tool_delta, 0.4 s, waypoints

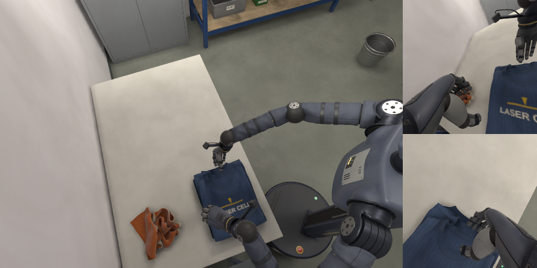R 47 1205 389, 4 73 -69, -31 66 68, 47, tips 15 16 125, 21 77 125, 4 77 125, -12 78 122, -28 81 109. L 27 1061 129, -6 100 4, 84 7 -53, 59, tips 15 -10 124, 21 -84 125, 4 -84 125, -13 -84 122, -28 -86 109. Base. Camera 2113, -3 90 43, 100 4 0

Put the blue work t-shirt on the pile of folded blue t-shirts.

R480489488489477471499t500501500i500499500m500500500r500500500l500500500 L512474517498500482498t500498500i500502500m500501500r500502500l500501500 B500500500
